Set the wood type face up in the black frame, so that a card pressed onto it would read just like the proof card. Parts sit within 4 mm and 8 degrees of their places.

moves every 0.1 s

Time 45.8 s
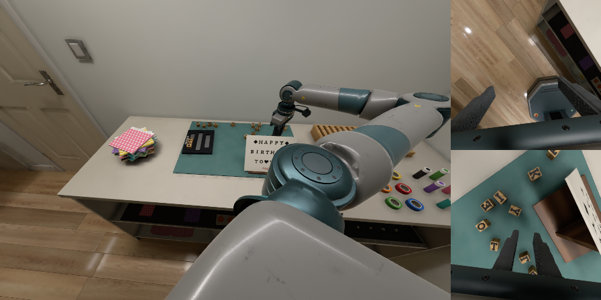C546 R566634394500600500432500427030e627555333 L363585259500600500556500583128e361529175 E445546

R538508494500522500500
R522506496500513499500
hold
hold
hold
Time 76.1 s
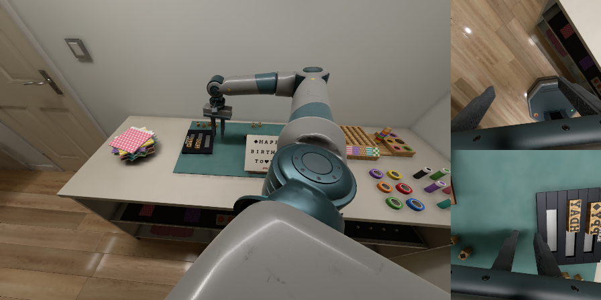C546 R496633404499600501403499526032e574554381 L364585259500600500556500583128e361529175 E445546

R579499494499519499500
R579499493499519499500
R579498492499519499500
R579499491500519500500e557501455 Le500500502
R579499490500519500500e554501452
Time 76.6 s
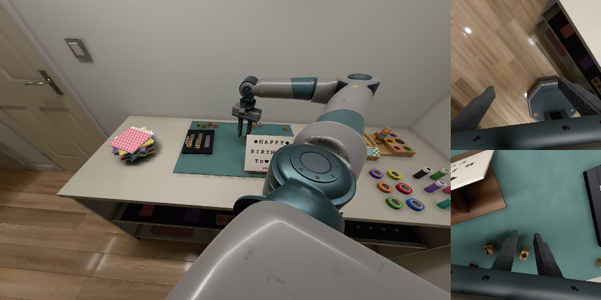C546 R526633402500600500413499550032e602554364 L363585259500600500556500583128e361529175 E445546

R578499489500519500500e550503450
R578499487500519499500e546503448
R578499484500519499500
R577499480500519499500
R576499476500519500500e537500440
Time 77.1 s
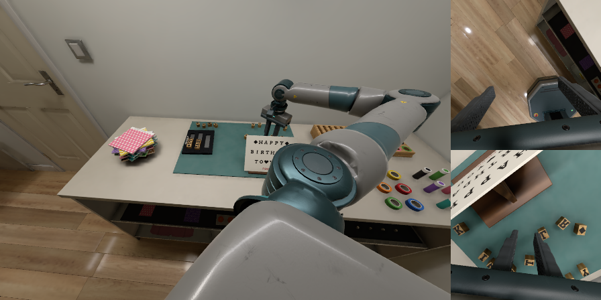C546 R558634397500600501430499572032e622555341 L363585259500600500556500583128e361529175 E445546

R573499471500519500500e533500439
R570499464500519500500e531500434
R563499455500519500500e527496432
R554499445499519499500e523496430
R540500438499518499500e519496430
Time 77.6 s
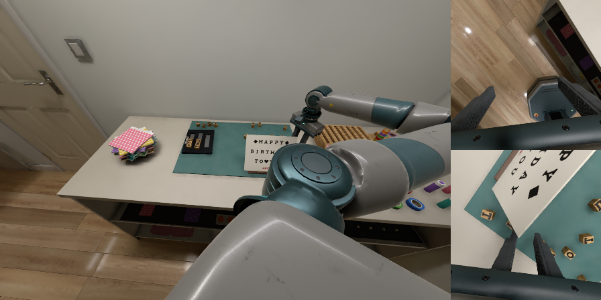C546 R589633380500600501455499589032e635554313 L363585259500600500556500583128e360529175 E445546

R524501436499517500500e514497434
R511504442500514500500e508501445
R502507455500511500500
R498508470499507500500
R499505484
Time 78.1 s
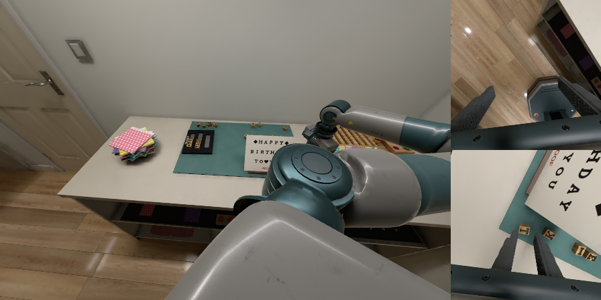C546 R592636360500600501472499596032e640555291 L363585260500600500556500583128e360529176 E445546

hold
hold
R500499499500500500500
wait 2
R500508500
R500516500e500498505
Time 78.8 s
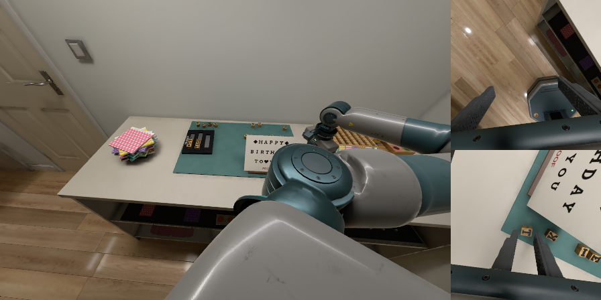C546 R592637359500600500472500596032e640555290 L363585260500600500556500583128e361529176 E445546

R500520500e500495508
R501518499e499490509
R501511499e500489505
R501505499500500500487e500487505
Re500489504
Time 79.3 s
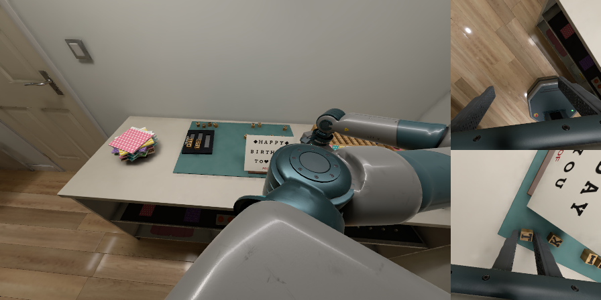C546 R593643360500600500472500596023e639551293 L363585260500600500556500583128e360529176 E445546

hold
hold
R500497499501500500494
R500486499
R500475500
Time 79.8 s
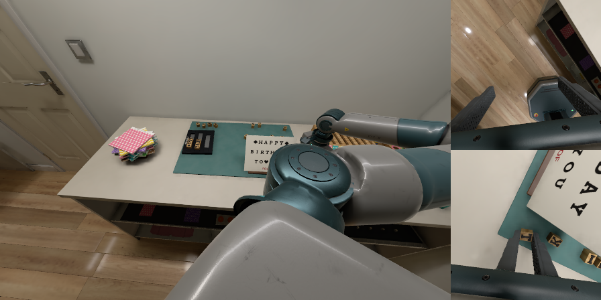C546 R593643360500600500472500596023e639549293 L363585260500600500556500583128e360529175 E445546

R502469509500497500500e499487503
R503470521500494500500
R500478540499490500500
R493487554500487500500
R478494561500484500500e486503566
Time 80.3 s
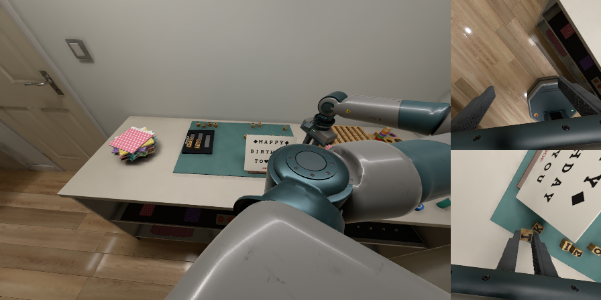C546 R592632371500600500463500593023e638544302 L363585260500600500556500583128e361529176 E445546

R462498560501482500500e482509570
R447498551501481500500e477508571
R437498541501481500500e473508569
R430498531501481500500e470508565
R426498525501481500500e466508564
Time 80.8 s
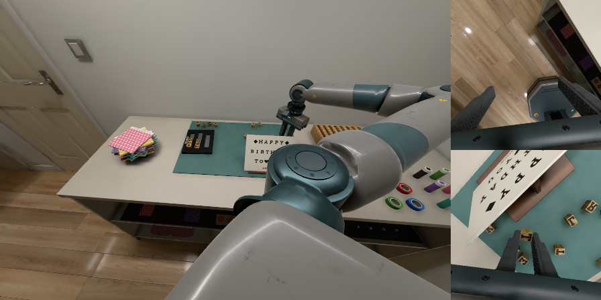C546 R571631392500600500439500580023e628547331 L363585259500600500556500583128e361529175 E445546

R425499520501481500500e462507562
R423499517500481500500e460508560
R423499513500481501500
R422498511500481501500
R423498510501481501500
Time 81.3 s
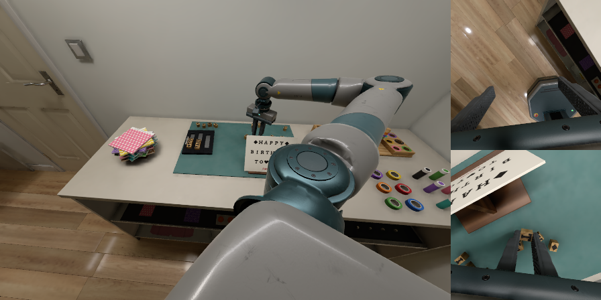C546 R539632399500600500420500560023e611551356 L363586259500600500556500583128e361529175 E445546

R422498509501481500500
R422499509501481500500
R422499509500481500500
R422499509500481501500
R422498510500481501500
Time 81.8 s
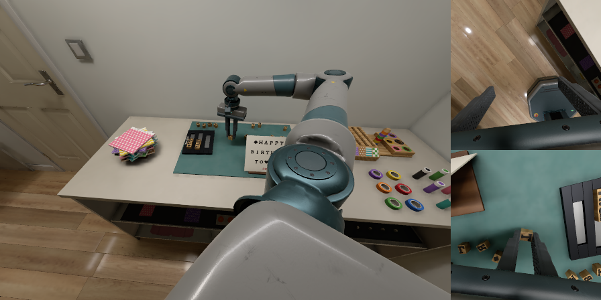C546 R506632403501600500406501535023e585554375 L363586259500600500556500583128e361529175 E445546

R422498511501481501500
R424498512501481500500
R428500513501482500500e429505523
R435502513501484501500
R449505511501488501500
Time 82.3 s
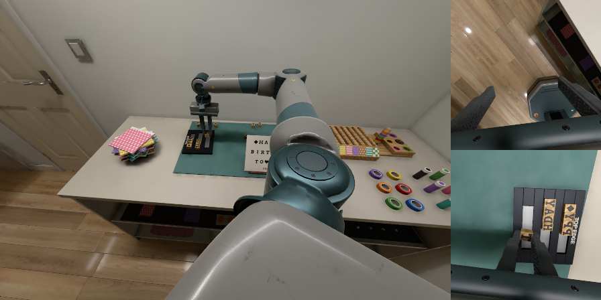C546 R475632408501600499400501509023e556557386 L364585259500600500556500583128e361529175 E445546

R464507509501491501500
R481507505
R492504502
hold
hold
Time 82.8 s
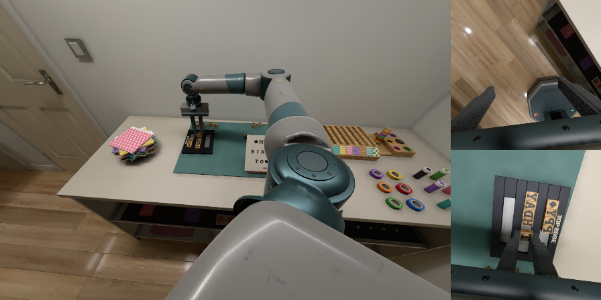C546 R465634411500600500400500501023e547558388 L364585259500600500556500583128e361529175 E445546

hold
R501507498
R501514498
R501517498
R500514499
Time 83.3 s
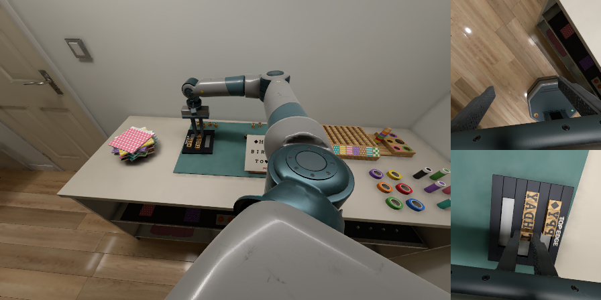C546 R465639411500600500400500501023e547559388 L364585259500600500556500583128e361529175 E445546

R500511497
R500508496
hold
R500501497
hold
hold
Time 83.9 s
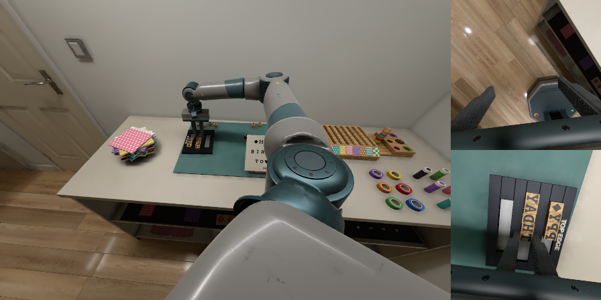C546 R465642410500600500400500501023e547560388 L364585259500600500556500583128e361529175 E445546

hold
R500499499500500500510
R500499499500500500509
hold
hold
R501493499
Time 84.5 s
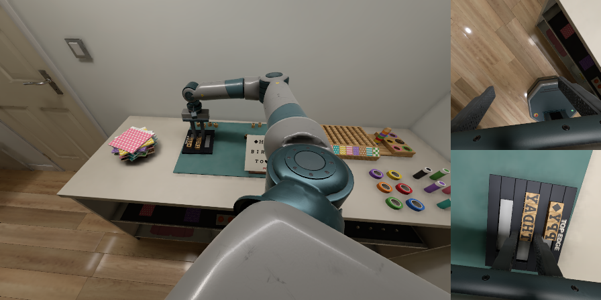C546 R465642410500600500400500501032e547561388 L364585259500600500556500583128e361529175 E445546

R501482499
R506475498500499500500
R516475497500498500500
R534481496500497500500
R552488496500496500500
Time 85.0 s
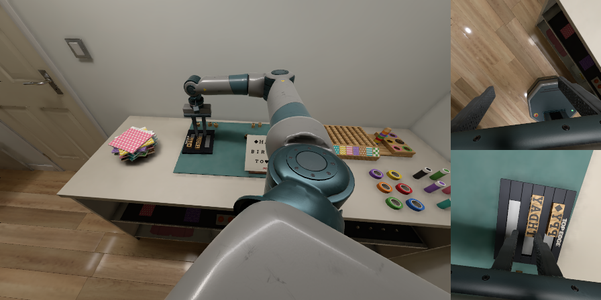C546 R470634410500600500400500499032e552558387 L364585259500600500556500583128e362529175 E445546

R566493495500495500500
R575496494500494500500
R579498493500493500500
R580499493500493499500
R580499493500493499500
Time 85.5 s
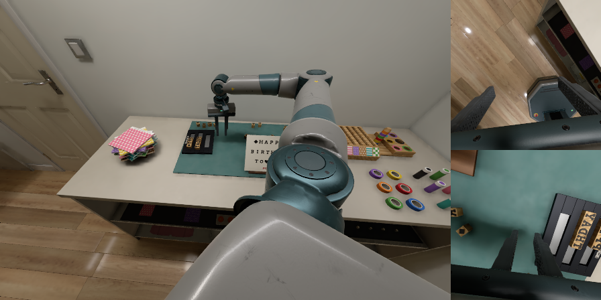C546 R500633408499600501400499490032e580555378 L364585259500600500556500583128e361529175 E445546

R580499493500493499500
R577499493499493500500e557491463
R572500493499493500500e550492463
R561503494499494500500e540497468
R547507495500496499500e527497476
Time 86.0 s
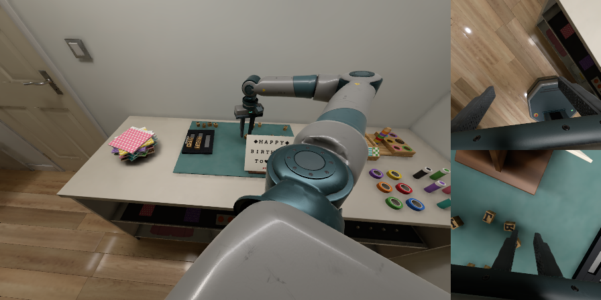C546 R531633406499600500402499480032e603551363 L363585259500600500556500583128e361529175 E445546

R530508496
R515505498500499499500
hold
hold
hold
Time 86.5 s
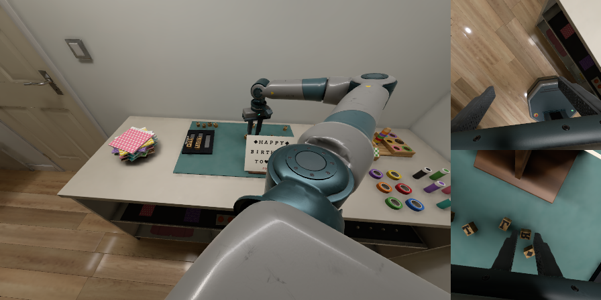C546 R539636406500600500402500478032e608551359 L363585259500600500556500583128e361529175 E445546

R500507499
R500515499
R500519499
R501517499
R501511499
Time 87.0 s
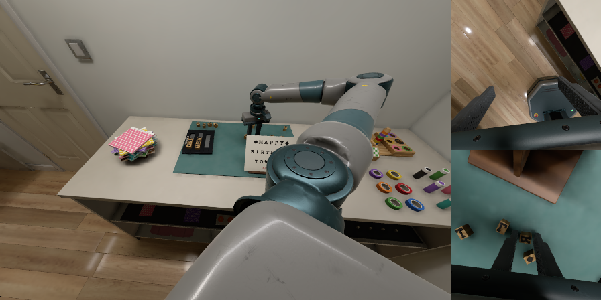C546 R539642406501600500402500478032e607551360 L363585259500600500556500583128e361529175 E445546

R501505498501500501487
hold
R500499498500500500500
R500499499
R500497499500500500494
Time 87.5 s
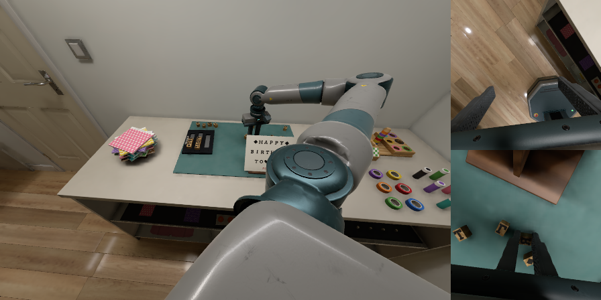C546 R539643406500600500402500478023e606551360 L363585259500600500556500583128e361529175 E445546

R500486499
R499474499500498500500
R492468500500491500500
R483470501500480500500
R469479503500465500500
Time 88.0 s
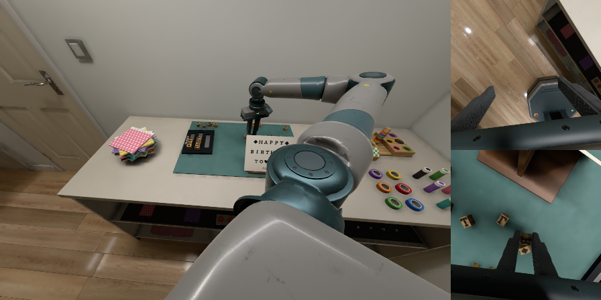C546 R535634406500600501406500465023e606551360 L363585259500600500556500583128e361529175 E445546

R457487505500452499500
R448493506500442499500
R444497507500437500500
R442498507500435500500
R442498507500434501500
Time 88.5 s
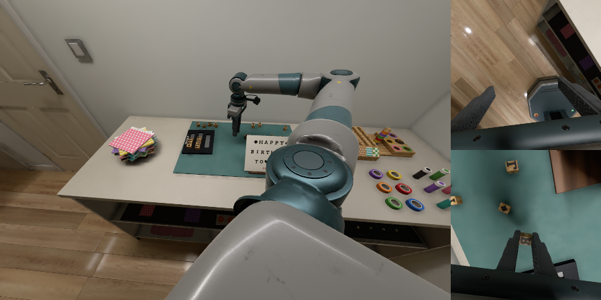C546 R513632409500600500466500406023e592553372 L363585259500600500556500583128e361529175 E445546

R442498506501434500500
R442498507501434500500e450507527
R442499507501434500500e447504525
R442499507501433500500
R441498507500433500500
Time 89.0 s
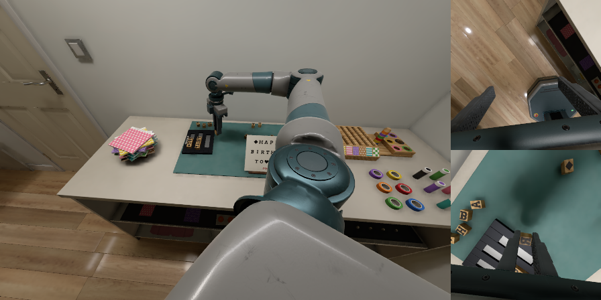C546 R489632412500600500558500419023e571556382 L363585259500600500556500583128e361529175 E445546

R442498507500434500500
R445499506500438500500
R451502505501444501500
R462506504501455501500
R473509503501467501500
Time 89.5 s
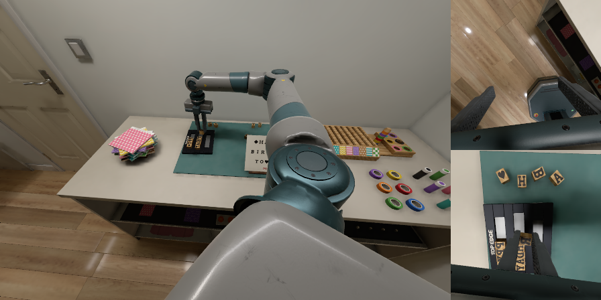C546 R468633415500600500599500487023e550558387 L364585259500600500556500583128e361529175 E445546

R485507501501481500500
R493503500
R498500499
hold
hold
R500507499
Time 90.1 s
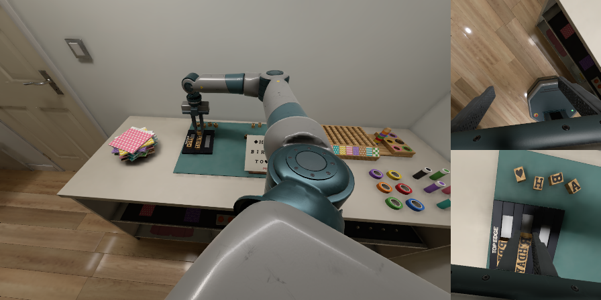C546 R465635415500600501600500499023e546559388 L364585259500600500556500583128e361529175 E445546

R500514499
R500517499
R500514498
R501510497
R501508496e498501500
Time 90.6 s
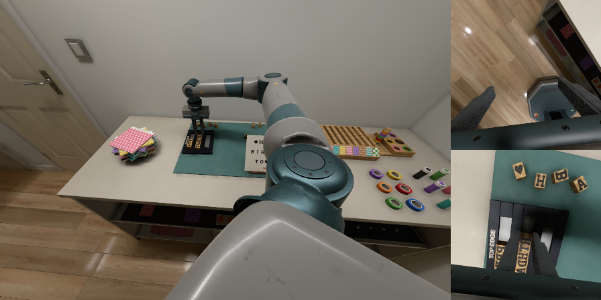C546 R465641415500600500600500499023e545561388 L364585259500600500556500583128e361529175 E445546

R501506496e496499501
hold
R500499498
hold
hold
R500499498500500500510
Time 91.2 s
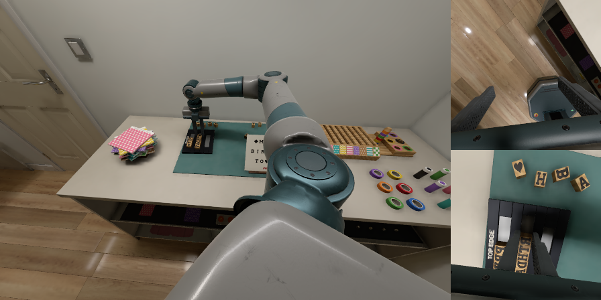C546 R465641415500600501600500499023e545560388 L364584259500600500556500583128e361528175 E445546

R500499498500500500509
hold
hold
R501497499
R501488499
R502478499
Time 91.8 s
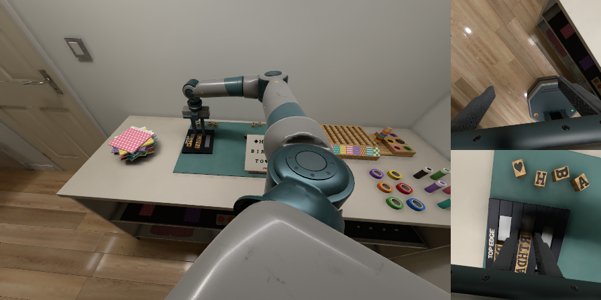C546 R465641414500600500600500499032e546560388 L364584259500600500556500583128e361528175 E445546

R510474497500499500500
R523478495
R542485492500498500500
R558491490
R569495488500498500500
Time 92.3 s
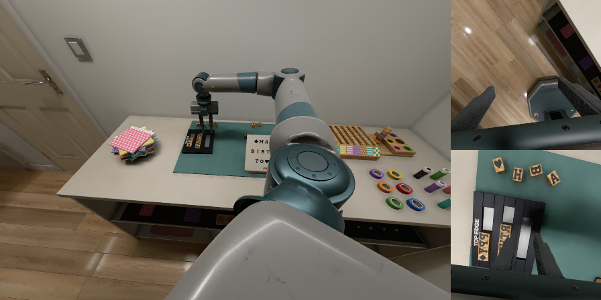C546 R480633412500600501600500501032e558557386 L364584259500600500556500583128e361528175 E445546

R575497487499497500500
R577498486499497500500
R578499486499497500500
R577499486
R577499486500497499500
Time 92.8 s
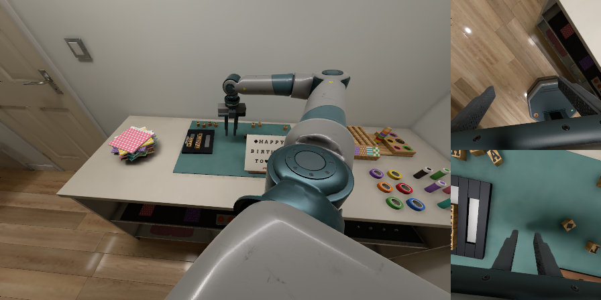C546 R512633407499600500600501505032e587554374 L363584259500600500556500583128e361528175 E445546

R578498486500497499500
R578499486500497499500
R578499486499498500500e552491454
R578499485499498500500e549493451
R577499485500497500500e544493450
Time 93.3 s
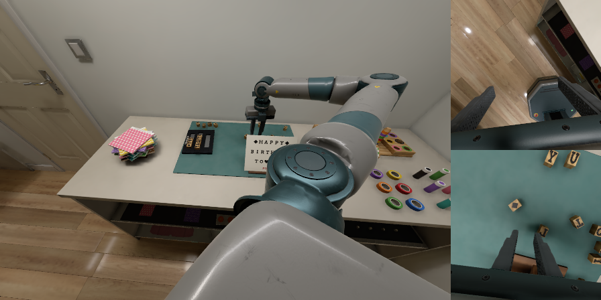C546 R544633402499600500600501509032e611550355 L363585259500600500556500583128e361529175 E445546

R578499485e541492448
R578499486500497499500e536491449
R577498487e531493451
R573500487500497500500e526493454
R566502488e522496458
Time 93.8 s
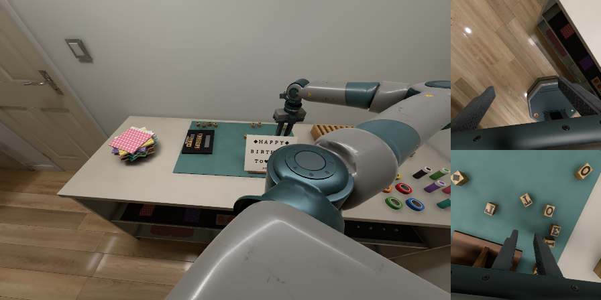C546 R576633398499600500599501513032e627547334 L363585259500600500556500583128e361529175 E445546

R552505490500498500500e514498471
R537507493e509500481
R522506495500499499500e504501491
hold
hold
